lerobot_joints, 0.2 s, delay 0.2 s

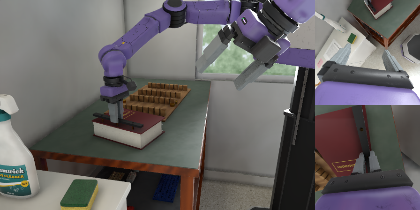R joints 96 39 53 61 92 75 -120, 611 -360 92, 0 0 -100, 91 40 0, 17. L joints 138 24 30 95 11 -41 81, 578 71 321, 21 -62 -76, -87 24 -44, 94. Torso joints 819. Base. Camera 978 406 436, -55 -77 -34, -81 58 -1
{"right_j1.pos": 95.6, "right_j2.pos": 39.1, "right_j3.pos": 52.5, "right_j4.pos": 60.6, "right_j5.pos": 91.5, "right_j6.pos": 74.8, "right_j7.pos": -120.2, "right_grip.pos": 18, "left_j1.pos": 138.2, "left_j2.pos": 24.4, "left_j3.pos": 30.2, "left_j4.pos": 94.7, "left_j5.pos": 10.5, "left_j6.pos": -40.8, "left_j7.pos": 81.0, "left_grip.pos": 100, "t1.pos": 819.5, "forward.pos": 0.0, "left.pos": 0.0, "turn_left.pos": 0.0}

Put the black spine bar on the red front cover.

{"right_j1.pos": 92.8, "right_j2.pos": 37.9, "right_j3.pos": 53.1, "right_j4.pos": 57.8, "right_j5.pos": 92.4, "right_j6.pos": 73.5, "right_j7.pos": -121.0, "right_grip.pos": 0, "left_j1.pos": 137.8, "left_j2.pos": 24.1, "left_j3.pos": 30.3, "left_j4.pos": 94.1, "left_j5.pos": 10.6, "left_j6.pos": -41.0, "left_j7.pos": 81.1, "left_grip.pos": 100, "t1.pos": 819.4, "forward.pos": 0.0, "left.pos": 0.0, "turn_left.pos": 0.0}
